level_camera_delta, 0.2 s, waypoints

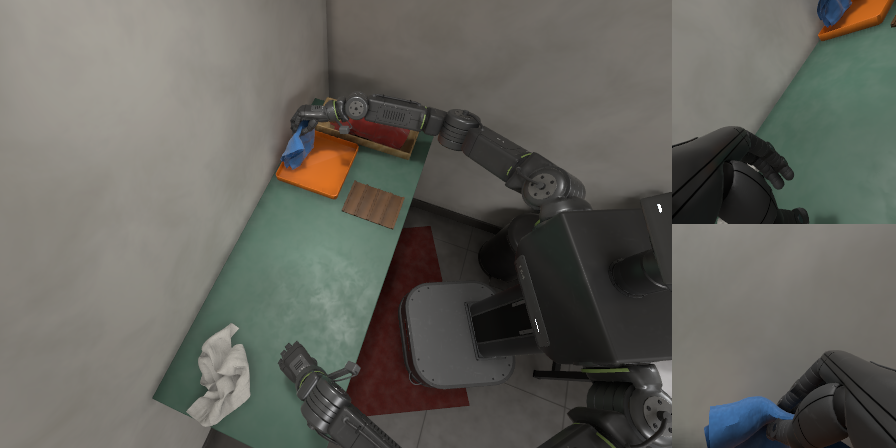R -126 825 653, -58 77 -24, -81 -54 23, 0, tips 11 31 105, 14 44 106, 1 43 107, -10 39 102, -23 40 92. L -78 841 17, 1 100 0, 69 0 -72, 27, tips 13 -20 104, 18 -59 105, 4 -59 105, -11 -59 102, -24 -60 92. Base. Camera 1783, 0 92 39, 100 1 0

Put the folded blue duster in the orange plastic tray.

R491514505501500503499t505524490i502485493m502491495r500500499l500500500 L501500500500500500500t500500500i500500500m500499500r500500500l500500500 B500500500
